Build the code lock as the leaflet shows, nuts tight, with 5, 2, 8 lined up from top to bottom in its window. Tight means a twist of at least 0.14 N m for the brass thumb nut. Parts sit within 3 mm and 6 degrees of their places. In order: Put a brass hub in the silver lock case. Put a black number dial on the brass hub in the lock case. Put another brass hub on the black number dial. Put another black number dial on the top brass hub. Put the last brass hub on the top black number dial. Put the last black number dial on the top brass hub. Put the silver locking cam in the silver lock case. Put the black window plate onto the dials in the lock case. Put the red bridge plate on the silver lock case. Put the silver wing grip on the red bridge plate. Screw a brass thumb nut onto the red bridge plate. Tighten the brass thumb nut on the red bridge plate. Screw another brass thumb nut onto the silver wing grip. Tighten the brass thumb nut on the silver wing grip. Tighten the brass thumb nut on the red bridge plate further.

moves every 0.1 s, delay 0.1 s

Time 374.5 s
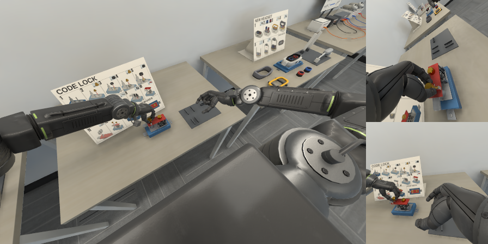C555 R519607347429564472464500593032t512508604i512570605m505537562r492534555l482533550e613554293 L458629345501600501441501419013t517474604i520451605m507447605r492464546l481464542e404554271

L499499498500486500500
L499500499500484500500
L499500499500484500500
L499500499499484500500m497518491
L498500499499484500500
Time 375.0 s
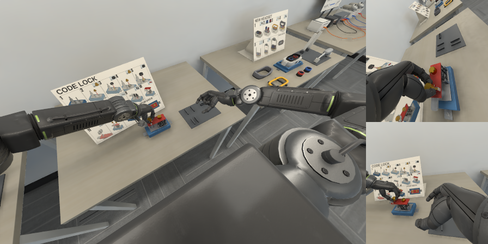C555 R519607347429564472464500593032t512508604i512570605m505537562r492534555l482533550e613554294 L458629345500600501457501410013t515474604i519451605m508446606r492464546l481464542e404554272

L498500499500485500500
L498500499500489501500
L498500499500493501500
Li499509496
hold
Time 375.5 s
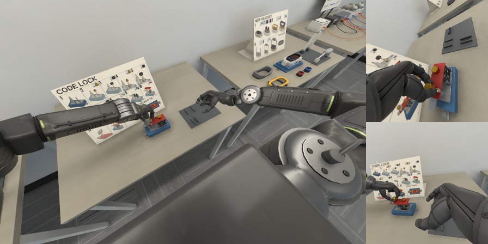C555 R519607347429564472464500593032t512508604i512570605m505537562r492534555l482533550e613554294 L458629345500600501472500404013t515474604i519451604m509446605r492464546l481464542e404555272

hold
Lt503475489i498507497m496518490
hold
hold
hold
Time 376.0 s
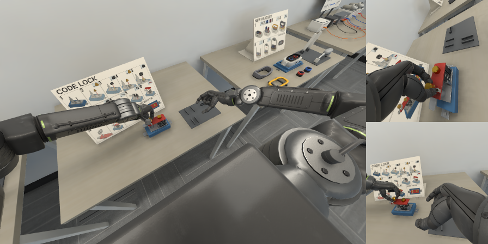C555 R519608347429564472464500593032t512508604i512570605m505537562r492534555l482533550e613554293 L458629345500600500473500404013t516474604i519451604m510447605r492464546l481464542e404555272

hold
L499499498500494500500t501476489i499508497m494519490
L498499498500489500500
L498499498500485500500
L498499499500484500500
